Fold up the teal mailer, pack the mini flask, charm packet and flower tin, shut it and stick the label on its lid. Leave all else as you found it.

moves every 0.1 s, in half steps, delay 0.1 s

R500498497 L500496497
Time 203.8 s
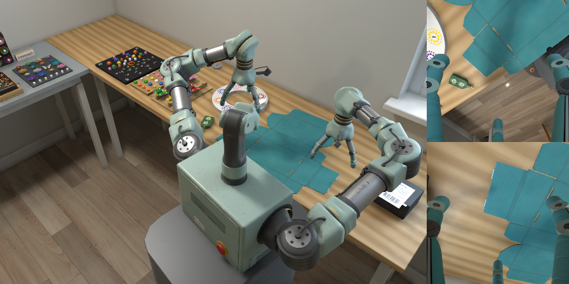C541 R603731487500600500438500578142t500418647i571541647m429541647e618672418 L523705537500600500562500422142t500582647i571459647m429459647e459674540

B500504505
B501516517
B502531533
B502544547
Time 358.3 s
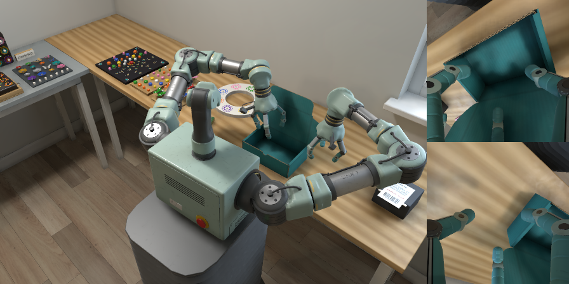C541 R592728484496600504424494565076t500454647i540523646m460523646e620674416 L548728520521596483427527562088t500552646i544474646m455474647e470672554

hold
L497498498
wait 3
L463502524i501500500
L426506552501504498500e418504517
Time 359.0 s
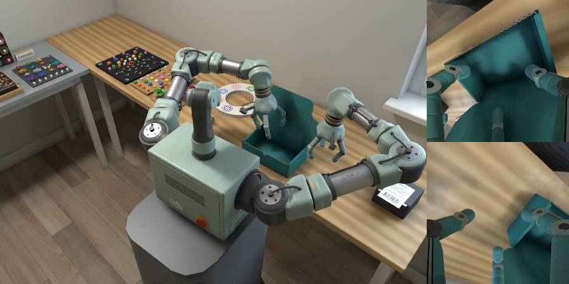C541 R592728484496600504424494565076t500454647i540523646m460523646e620674416 L548728520521596483427527563088t500552646i545474646m455474647e469672555

L396510581504512498500
L388510590508526499500
L389510596514544501500
L394508597519558502500
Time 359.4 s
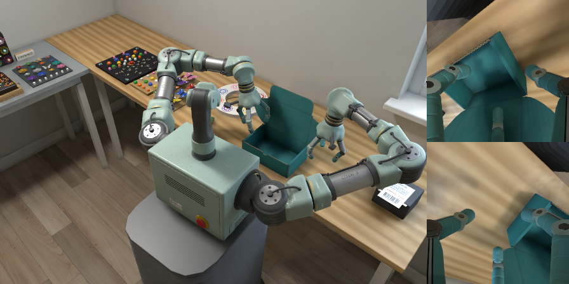C541 R592728484496600504424494565076t500454647i540523646m460523646e620674416 L532730533520597484433526570088t500552646i545474646m455474647e453673557

L395510598522568504500
L395510598522572504500
L394510597522572504500
L395510595519572505500
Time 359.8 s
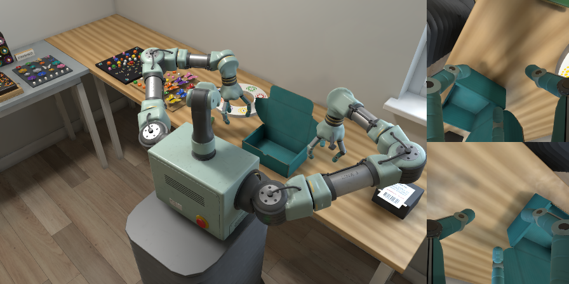C541 R592728484496600504424494565076t500454647i540523646m460523646e620674416 L513732551513599489465515593088t500552646i545474646m455474647e437673557

L397520592519574508500
L404532587518574509500e455502490
L416560574515574510500e467512494
L432580561513570510500
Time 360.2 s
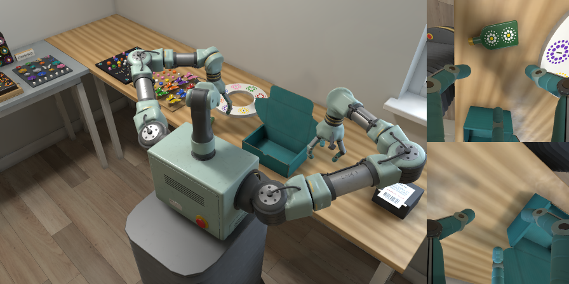C541 R592728484496600504424494565076t500454647i540523646m460523646e620674416 L496736567506600496507504600088t500552646i545474646m455474647e424673554

L448588543508552509500
L463574532506530505500
L479544517503512502500
hold
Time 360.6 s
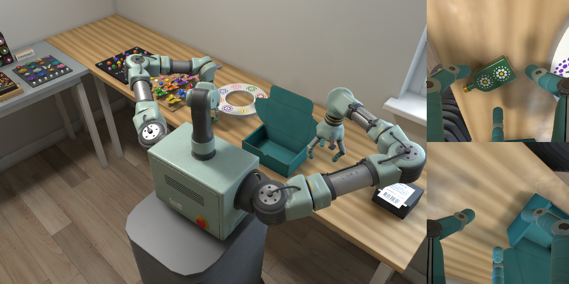C541 R592728484496600504424494565076t500454647i540523646m460523646e620674416 L487751576501600499535500593088t500552646i545474646m455474647e420678554

hold
hold
hold
hold
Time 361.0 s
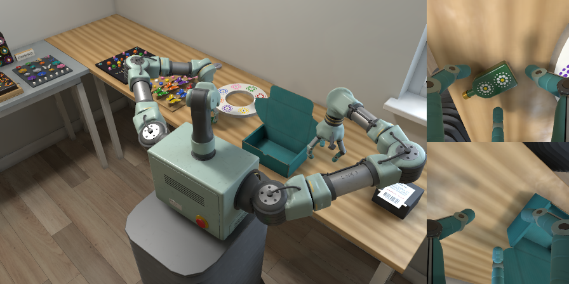C541 R592728484496600504424494565076t500454647i540523646m460523646e620674416 L486752576501600500536500593088t500552646i545474646m455474647e420679554

hold
L501496498
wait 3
L500518497502502501500t500496500i496502500m504502500
L499534494t500488500i489506500m510506500
L499538494t500488500m510506500
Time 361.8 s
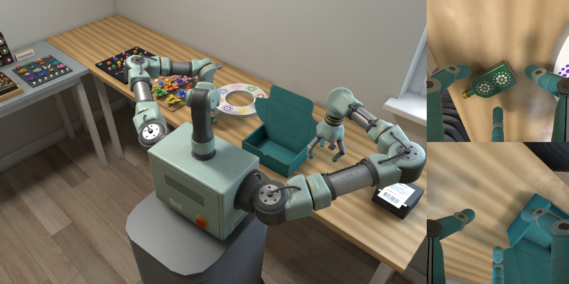C541 R592728484496600504424494565076t500454647i540523646m460523646e620674416 L486752576501600500536500593087t500551646i545475646m456475647e420679554

L501522496t500488500i489506500m511506500
L500508497t500488500i490506500m511506500
Lt500497499i496502499m504502499
Lt500495499i492504498m508504498
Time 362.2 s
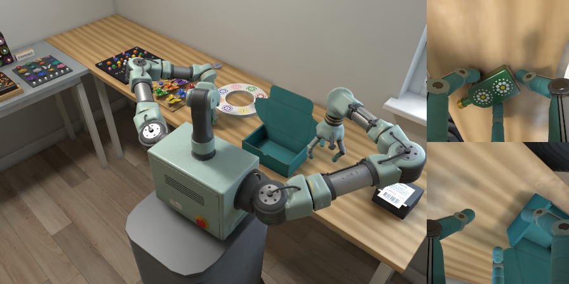C541 R592728484496600504424494565076t500454647i540523646m460523646e620674416 L487758576500600500537500593054t500534647i531483647m469482647e421682555

Lt500491497i488507496m512507495
Lt500490497i487507496m514508495
L502490497
L514452485i487506496
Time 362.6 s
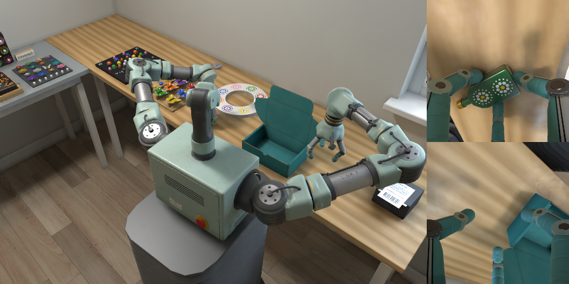C541 R592728484496600504424494565076t500454647i540523646m460523646e620674416 L486758576500600500537500593051t500533646i530484646m471483646e421682555

L529408472
L544378461m513506496
L554380451500496500500
L568410439500474500500
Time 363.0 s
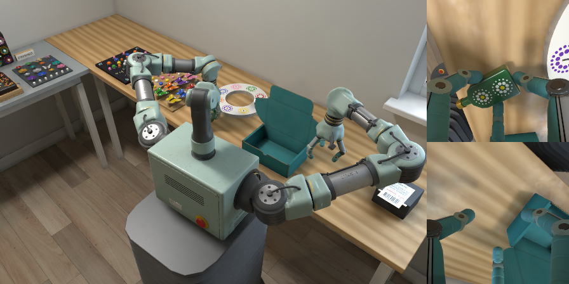C541 R592728484496600504424494565076t500454647i540523646m460523646e620674416 L491744572500600500537500593051t500533646i530483646m471483646e423676555

L582442425500448500500
L596472413500426500500e591478510
L602488405500418500500e604486510
L608496401498414499500e616492507
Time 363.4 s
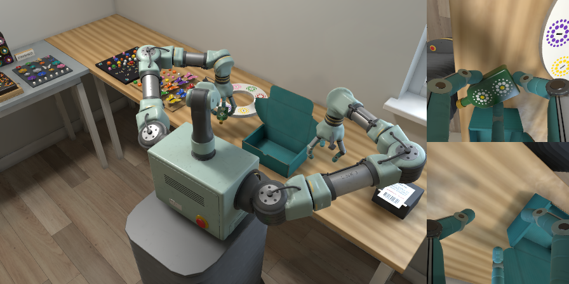C541 R592728484496600504424494565076t500454647i540523646m460523646e620674416 L506734559500600501507499600051t500532646i530483646m471483646e433669555

L609498400498414499500e622504504
L609496400498414499500e628504496
L608498401500416500500
L608496401501420498500
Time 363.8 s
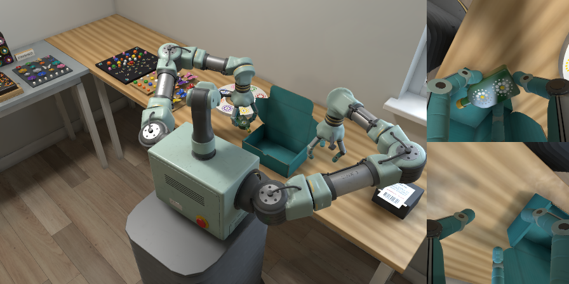C541 R592728484496600504424494565076t500454647i540523646m460523646e620674416 L525734542500600500458500591051t500532646i530483646m471483646e454668556

L608498401501430498500
L605500405500452497500
L599506412
L578516436
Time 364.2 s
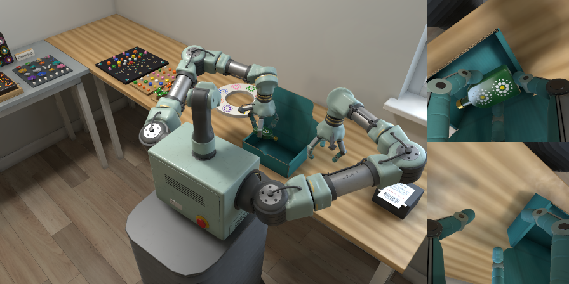C541 R592728484496600504424494565076t500454647i540523646m460523646e620674416 L546734523500600501427499568051t500532646i530483646m471483646e481670550

L554522461
L525518484500500500500
L508510496
hold
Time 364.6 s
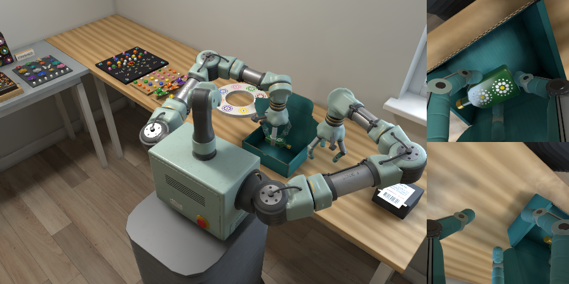C541 R593728484496600504424494565076t500454647i540523646m460523646e620674416 L554738518500600501426499568051t500532646i530483646m471483646e489672547

hold
hold
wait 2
L494496501i486506495m513505496
hold
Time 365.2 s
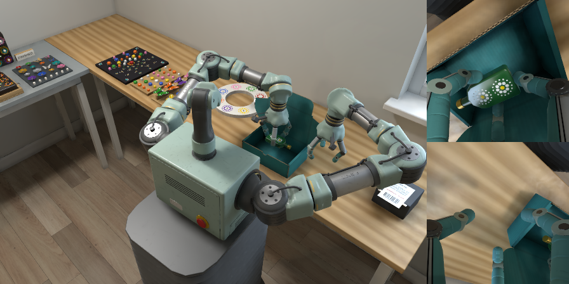C541 R592728484496600504424494565076t500454647i540523646m460523646e620674416 L554738519500600501426499568051t500532645i530483646m471483646e490672547

L494496501
hold
hold
L496516499
L496536499
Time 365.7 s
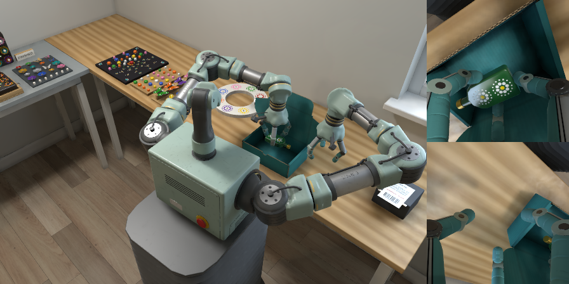C541 R592728484496600504424494565076t500454647i540523646m460523646e620674416 L553738519500600501426499568051t500532645i529483646m471483646e489672547

L496556499
L497562500
L497564500
L497562500
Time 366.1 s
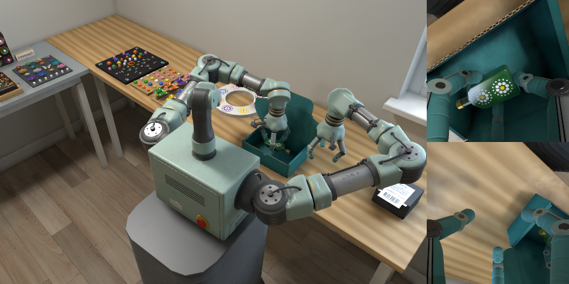C541 R592728484496600504424494565076t500454647i540523646m460523646e620674416 L553748519500600501426499568051t500532645i529483646m471483646e490679548

L497552500
L498536499
L498518499
L497506498
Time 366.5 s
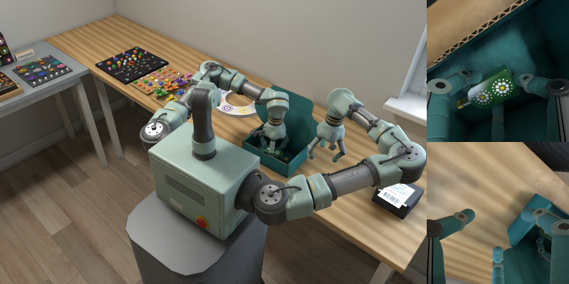C541 R592728484496600504424494565076t500454647i540523646m460523646e620674416 L553756519500600501426499568051t500532645i529483646m471483646e491684548

hold
hold
hold
R492490461 Lt500494499i489504497m510503498
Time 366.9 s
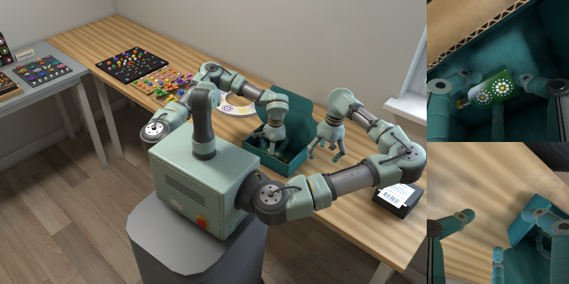C541 R592728484496600504424494565076t500454647i540523646m460523646e620674416 L553757519500600501426499568051t500532645i529483646m471483646e491685548

R489482420 Lt500498499i496501499m504501499
R489476387 Lt500501500i501500500m499500500
R491474379 L497488498t500502500i502499500m498499500
R494478378 L495448496t500503500i503499500m498499500
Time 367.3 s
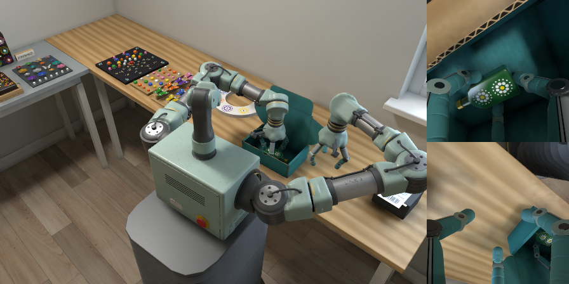C541 R591726471496600504424494565076t500454647i540523646m460523646e621673406 L553757519500600501426499568054t500534646i531483646m469483646e491685549

R493480383 L492400497t500504500i503498500m497498500
R492488400 L478374498t500509500i507496500m493496500
R490492421 L458378502m494496500
R493496454 L423408514t500506501i504497501
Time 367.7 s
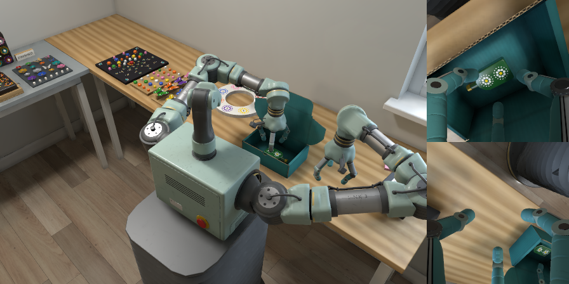C541 R591723450496600505424494565076t500454647i540523646m460523646e619674384 L550739518500600501426499568069t500542646i537479646m463479646e487673548

L395436524
L368460532i501499500
L359468534
L354472533
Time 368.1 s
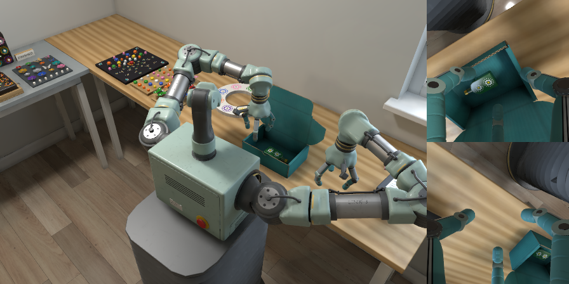C541 R590723448496600504424494565076t500454647i540523646m460523646e619674381 L533731522500600501426500568073t500545647i539478647m462478646e473668552

L354470533
L354472533
L354472533e341494492
L354476533
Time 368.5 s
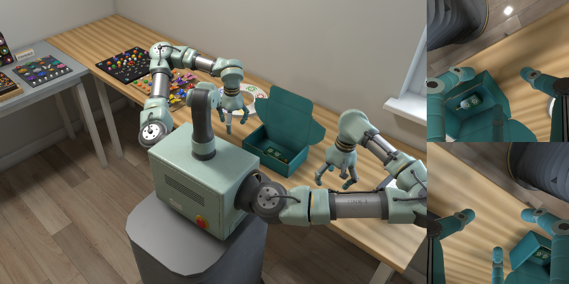C541 R590723448496600504424494565076t500454647i540523646m460523646e619675381 L505725529501600501426500568074t500545647i539478646m462478646e440667555

L359478531
L378484526
L407492518
L446496511
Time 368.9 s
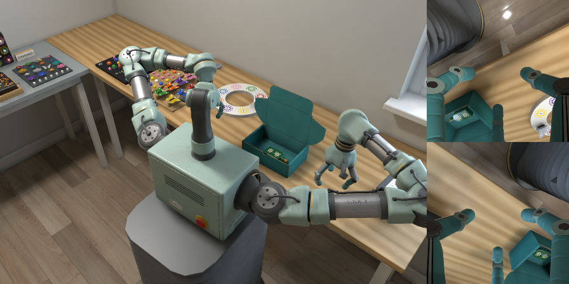C541 R590723448496600504424494565076t500454647i540523646m460523646e619675381 L483723534501600501426500568074t500545647i539478646m462478646e415669550

L476498504
hold
hold
hold
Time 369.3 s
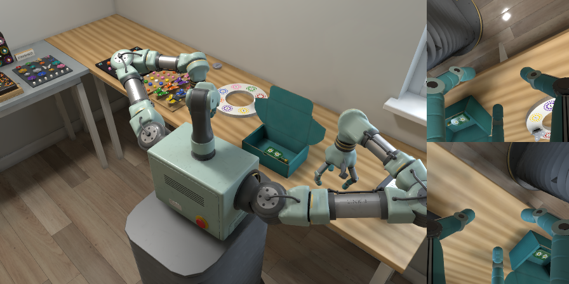C541 R590723448496600504424494565076t500454647i540523646m460523646e619675381 L480723535500600501426499568074t500545647i539478646m462478646e412670549

hold
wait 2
L501498498
hold
hold
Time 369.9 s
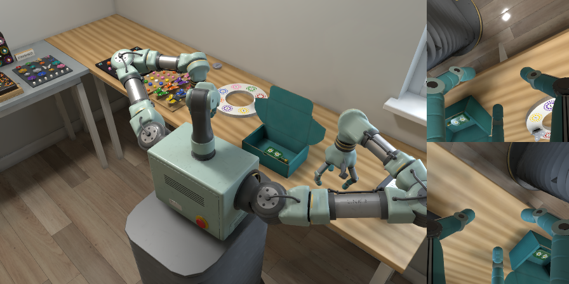C541 R590723448496600504424494565076t500454647i540523646m460523646e619675381 L481723535500600501426499568074t500545647i539478646m462478646e412670549

hold
B500499501
B503494511
B507486528
B511478545
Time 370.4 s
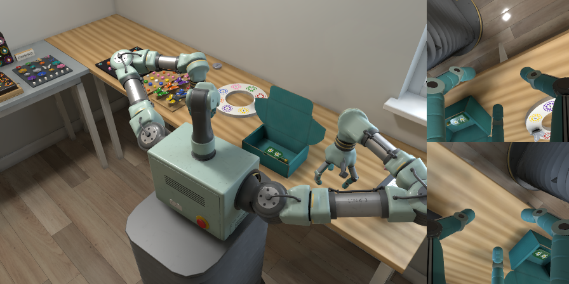C541 R590722449496600504423494564076t500454647i540523646m460523646e620675382 L479723534500600501425500566074t500545647i539478646m462478646e412670549

B512475551
B511478545
B507486529
hold
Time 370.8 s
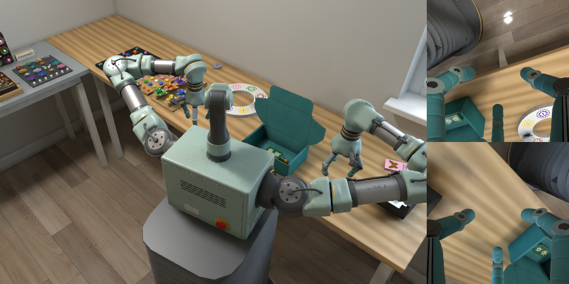C541 R599723462495600503415494553076t500454647i540523646m460523646e637675401 L477723531499600501417499556074t500545647i539478646m462478646e406670535

hold
hold
hold
hold
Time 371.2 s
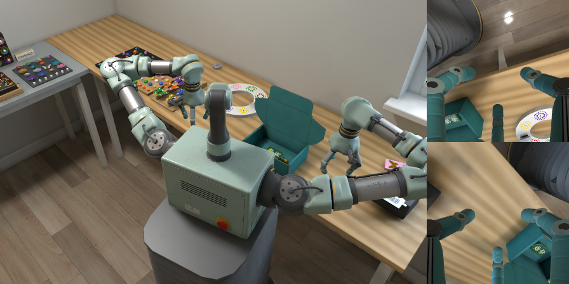C541 R597722462495600503415494553076t500454647i540523646m460523646e636675401 L475723531500600501417500555074t500545647i539478646m462478646e406670535

hold
hold
hold
hold
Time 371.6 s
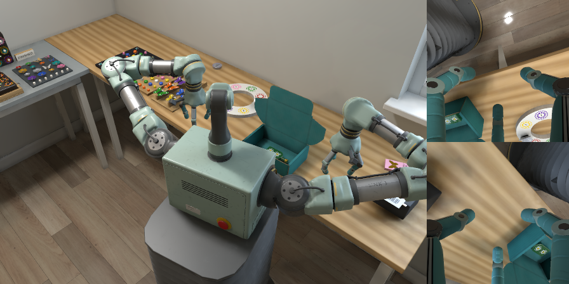C541 R598723462495600503415494553076t500454647i540523646m460523646e636675401 L476723531500600501417499555074t500545647i539478646m462478646e406670535

R541500519500502500500t500491500i507504500m493504500
R586504539500508500500t500488500i510506500m490506500
R621512557498522499500
R627518559497534498500
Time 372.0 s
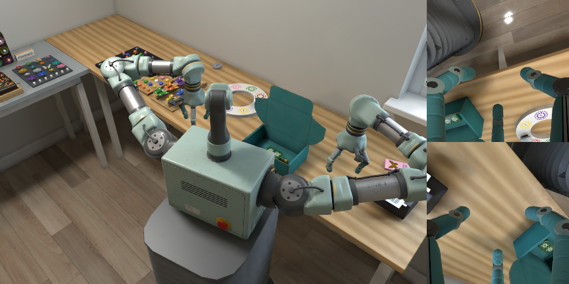C541 R606723466495600503417494555093t500445647i547527646m453527647e637676401 L476723531500600501417499555074t500545647i539478646m462478646e406670535

R625520557497544498500
R625522557497546498500
R625522557498548496500
R626524560498548496500
